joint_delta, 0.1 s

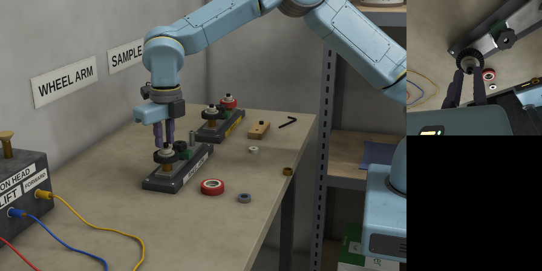R joints -3 43 35 80 -48 76 -136, 605 227 955, 1 0 -100, -41 -91 0, 21. Torso joints 468. Camera 190 1119 1337, 33 -87 -36, -94 -34 -3

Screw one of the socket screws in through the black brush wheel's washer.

R505506513494487507423500
